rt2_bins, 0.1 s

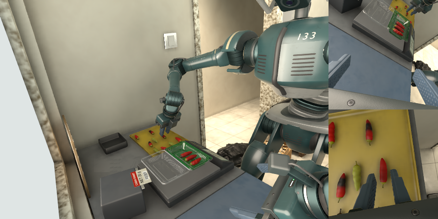R 384 -385 39, 5 -47 -88, -99 -11 0, 26. L 485 147 131, -5 -85 -52, -94 -14 32, 110. Base. Camera 780 341 438, -47 -82 -32, -84 52 -12

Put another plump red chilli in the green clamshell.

0 128 126 123 128 128 128 195 128 128 128 128 128 128 0 128 128 128
